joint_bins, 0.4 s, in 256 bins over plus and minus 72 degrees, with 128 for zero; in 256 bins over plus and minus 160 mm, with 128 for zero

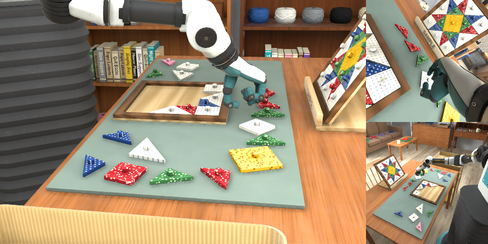R joints 6 56 69 72 -48 -26, 424 -612 53, 0 1 -100, 100 3 0, 11, tips 17 28 107, 18 65 107, 7 43 74, -10 40 66, -21 39 60. Torso joints 361. Base. Camera -15 -1432 414, 31 87 -39, 94 -34 -3

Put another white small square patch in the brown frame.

140 119 116 103 129 152 29 128 128 128 128 128 128 128 128 128 128 128 128 128 128 128 128 128 128 128
